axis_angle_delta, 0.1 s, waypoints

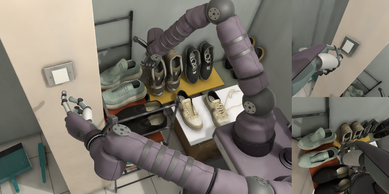R 315 -684 257, 48 25 -84, -63 -58 -52, 0, tips 35 89 106, 29 118 140, 6 32 67, -9 29 61, -21 30 56. L 655 -324 668, -39 -81 -44, -86 49 -13, 0, tips 34 -89 105, 29 -118 140, 5 -32 67, -9 -29 61, -21 -30 56. Camera 726 224 1500, -25 -51 -83, -93 37 6

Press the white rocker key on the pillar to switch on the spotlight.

right position: 1.6 -0.4 -4.5; rotation: 0.22 0.02 -0.97 3.4; thumb: 0.0 0.0 0.0; middle: 0.0 0.0 0.0; ring: 0.0 -0.1 0.1; little: 0.0 0.0 0.1
left position: 0.0 0.0 0.0; rotation: 0.08 0.57 -0.82 0.1; thumb: 0.0 0.0 0.1; index: 0.0 0.0 0.0; ring: 0.0 0.0 0.0; little: 0.0 0.0 0.1
